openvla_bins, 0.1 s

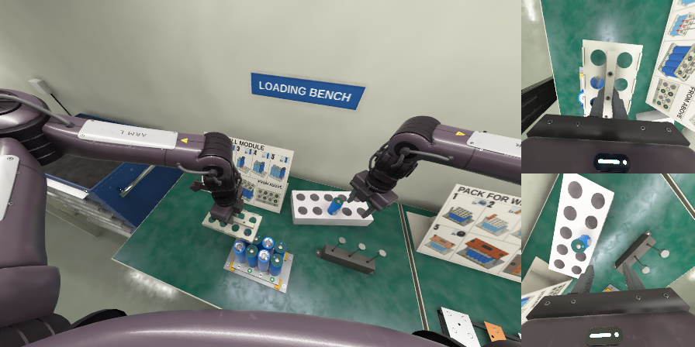R 321 110 573, 0 66 75, 44 68 -59, 53. L -95 145 570, -1 66 75, 34 -71 62, 14. Base. Camera 739, 0 -66 -75

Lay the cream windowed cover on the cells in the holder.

128 128 128 128 128 128 122 143 135 120 128 127 128 1 128 128 128
